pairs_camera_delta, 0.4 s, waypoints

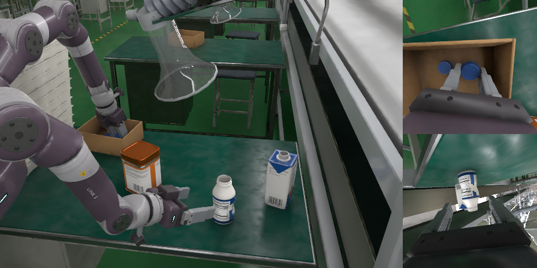R -12 164 853, 72 4 70, -64 -36 68, 84. L -294 7 1285, 16 74 66, 85 24 -47, 42. Camera 653, 0 -88 -48

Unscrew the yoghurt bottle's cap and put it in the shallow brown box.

R: position x=+0 y=+0 z=+0 | L: position x=+0 y=+10 z=+5 grip=-5
